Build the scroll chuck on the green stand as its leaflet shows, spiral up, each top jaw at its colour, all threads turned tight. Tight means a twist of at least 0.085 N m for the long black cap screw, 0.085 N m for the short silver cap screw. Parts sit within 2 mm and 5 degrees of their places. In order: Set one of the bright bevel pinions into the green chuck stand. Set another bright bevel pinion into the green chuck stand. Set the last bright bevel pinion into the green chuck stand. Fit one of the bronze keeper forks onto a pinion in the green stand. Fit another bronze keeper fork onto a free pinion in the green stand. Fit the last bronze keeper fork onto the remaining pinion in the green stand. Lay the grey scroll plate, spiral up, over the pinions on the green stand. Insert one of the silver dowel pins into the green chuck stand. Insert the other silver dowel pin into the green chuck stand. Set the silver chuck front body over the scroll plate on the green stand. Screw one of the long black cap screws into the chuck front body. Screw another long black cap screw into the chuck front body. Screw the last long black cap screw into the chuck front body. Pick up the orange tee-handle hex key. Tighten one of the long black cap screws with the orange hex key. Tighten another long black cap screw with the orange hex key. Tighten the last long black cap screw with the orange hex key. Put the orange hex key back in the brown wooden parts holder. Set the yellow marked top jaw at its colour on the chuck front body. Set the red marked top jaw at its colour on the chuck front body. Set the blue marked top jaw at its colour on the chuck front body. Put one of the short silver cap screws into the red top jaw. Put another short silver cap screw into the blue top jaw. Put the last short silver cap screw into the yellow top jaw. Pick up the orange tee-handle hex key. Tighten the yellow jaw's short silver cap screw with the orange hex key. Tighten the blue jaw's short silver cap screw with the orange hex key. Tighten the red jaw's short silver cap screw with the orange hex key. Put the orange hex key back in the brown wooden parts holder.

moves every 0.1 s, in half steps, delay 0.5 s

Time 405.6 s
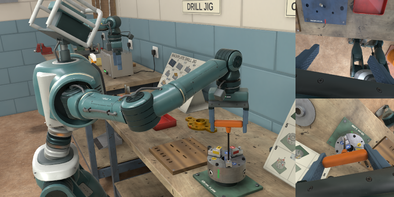C518 R551605472500600501413500549083e487570438 L455583640501600500525500403110e385536667

R502500499500624500500
R500500500500624500500
R500500500500622500500
R502500499501622502500
R502500499501624502500
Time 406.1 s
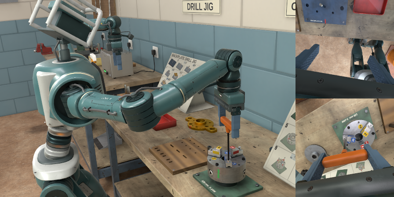C518 R551605472500600501505499600083e487569438 L455583640501600500525500403110e385536667

R500500500500624500500e496494498
R500500500500624500500
R500500500500624500500
R500500500501624502500
R500500500500614500500
